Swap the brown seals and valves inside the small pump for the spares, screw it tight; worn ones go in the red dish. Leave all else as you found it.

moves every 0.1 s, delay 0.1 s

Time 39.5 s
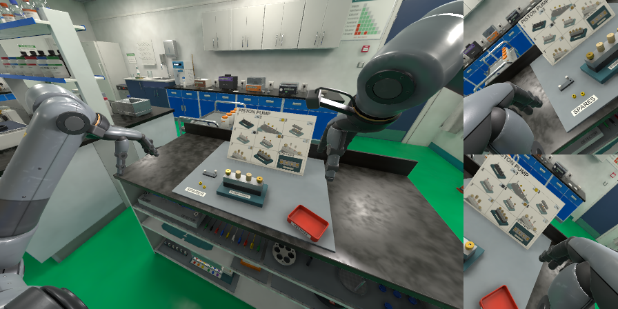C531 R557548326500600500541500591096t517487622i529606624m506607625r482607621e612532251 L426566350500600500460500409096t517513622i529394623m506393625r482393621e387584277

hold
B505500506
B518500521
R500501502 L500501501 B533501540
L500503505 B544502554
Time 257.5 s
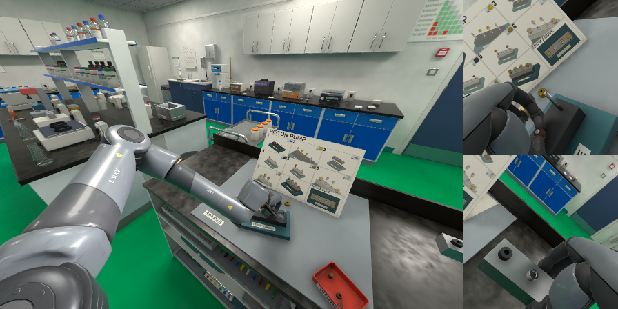C531 R638587286504600496558501581035t517521624i526572625m506573625r485572621e610522182 L540628347505600505431507428000t514465607i525445608m506455563r486458556e437543328

Rr499493499 L500492499
Rr499493498 L499492499
Rr499493498
Rr499493499 L499493499
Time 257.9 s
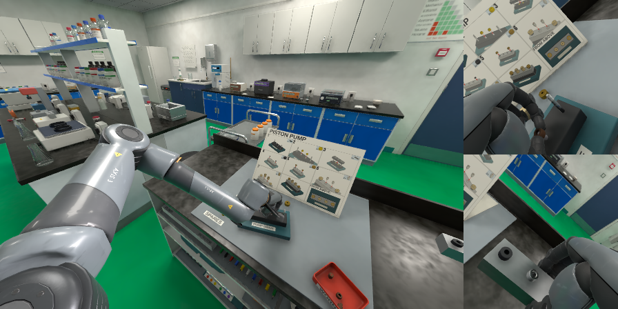C531 R638587286504600496558501581035t517521624i526572625m506572625r485572621e610522182 L540627347505600505431507428000t514465607i525445608m506455563r486458556e437542328

Rr498494499
Rr498494499
Rr498493499 L498500499t509480488i499517488r500499500
Rr498493499 L499500500t509483490i499515490
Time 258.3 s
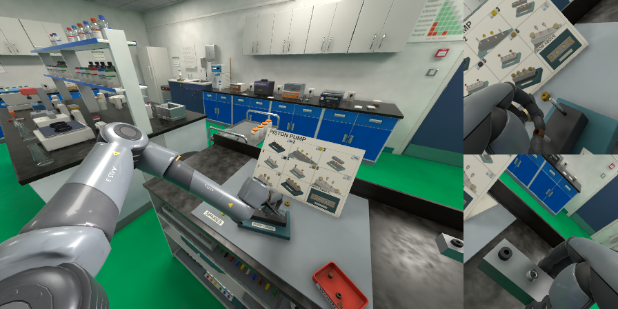C531 R638587286504600496559501581035t517521624i526572625m506572625r485572621e610522182 L540625348505600505431508428000t513465607i525445608m506455563r486458556e436541328

Rr498493499 L499499501t509485492i499513492
Rr498493499 L499498500t508486493i499512493
Rr498493499 L499497499t507487493i499511493
Rr498493499 L499496499t506488493
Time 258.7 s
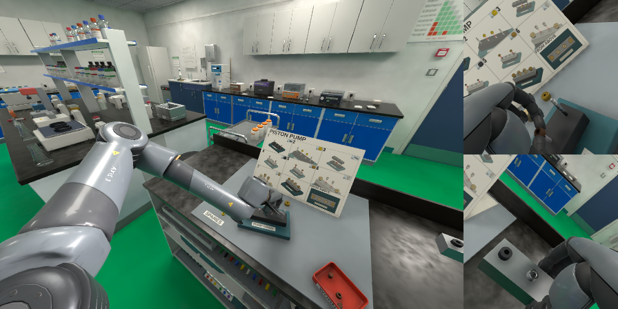C531 R638587286504600496558501581035t517521624i526572625m506572625r485572621e610522182 L540625348505600505431507428000t516465607i525444608m506455563r486457556e436541328

Rr498493499 L499498500i499511493
Rr498493499 Lt504488494
Rr498493499 Li499511494
Rr498493499 Lt503489495
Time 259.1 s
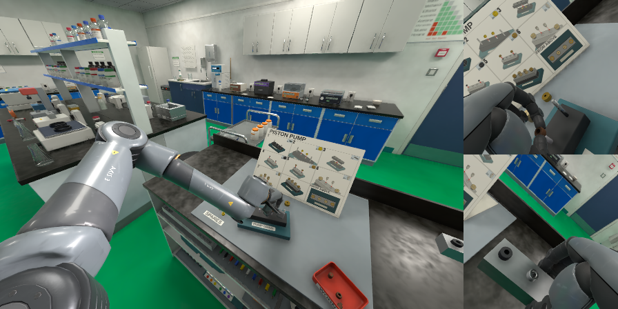C531 R638587286504600496558501581035t517521624i526572625m506572625r485572621e610522182 L540624348505600505431507428000t518466607i525444608m506455563r486457556e436540328

Rr498493498
Rr498493498 L499496499t503490495i499509494
Rr498493499 L499488499t503491496i499508495
Rr498494499 L500481499t503492496
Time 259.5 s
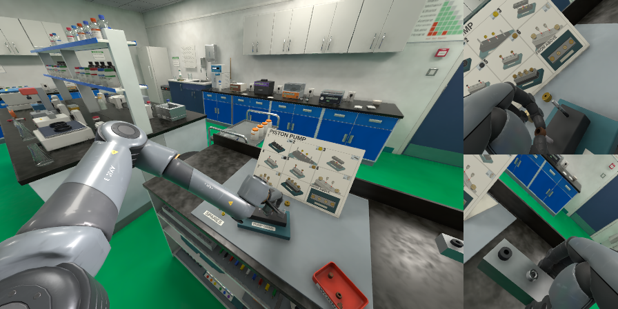C531 R638587286504600496558501581035t517521624i526572625m506572625r485572621e610522182 L540623348505600505431507428000t518466607i525444608m506455563r486457556e436540328

Rr498494499 L502478496500504500500t503492497i499507496e498484496
Rr498493499 L507479490500509499500e499484496
Rr498493499 L516484476500515500500t503493497e505487498
Rr498493499 L524490463500520500500e512492501
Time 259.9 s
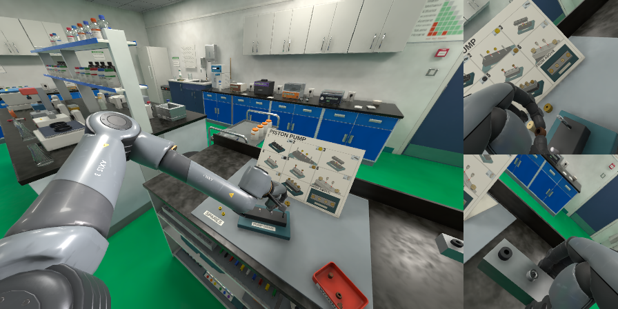C531 R638587286504600496558501581035t517521624i526572625m506572625r485572621e610522182 L542615344506600505425507435001t518467607i525444608m506455563r486457556e435534326

Rr498493499 L531496455500522500500i499507497e522494503
Rr498493499 L534501451500523500500
Rr498493499 L534506449500523500500
Rr498493499 L534509451500522499500t502493497
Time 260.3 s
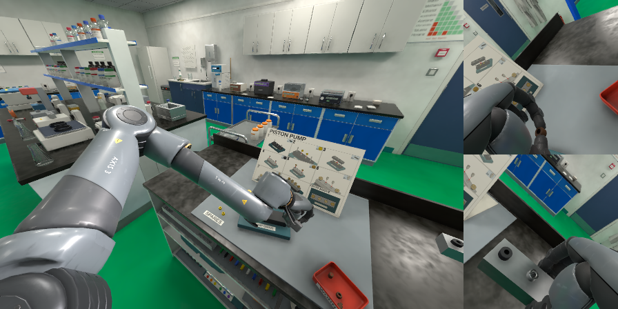C531 R638587286504600496558501581035t517521624i526572625m506572625r485572621e610522182 L556614324506600503407507464001t519467607i525443609m506455563r486457556e444531327

Rr498493499 L533513451500523499500
Rr498493499 L532517453500523500500e542508500
Rr498493499 L529522456500522500500e541509498
Rr498493498 L525526462500522499500e538510496
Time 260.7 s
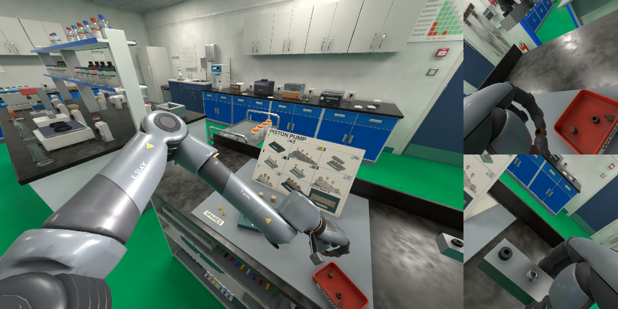C531 R638587286504600496559501581035t517521624i526572625m506572625r485572621e610522182 L570621303506600501400506497001t519467607i525443609m506455563r486457556e461535328

Rr498493498 L517525474500522499500e532507494
Rr498493499 L510521485500521499500
Rr498494499 L505516493499515499500
Rr498494499 L502510498500509499500
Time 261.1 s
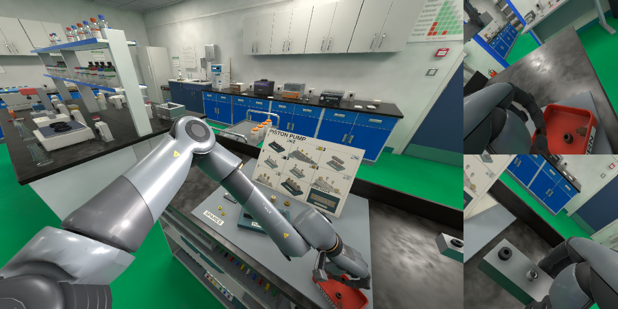C531 R638587286504600496558501581035t517521624i526572625m506572625r485572621e609522182 L576631292507600498404507529001t519467607i525443609m506455563r486457556e476537326

Rr498493499 L500504500500505500500
Rr498493499
Rr498493499
Rr498493499 L499499500500499499500
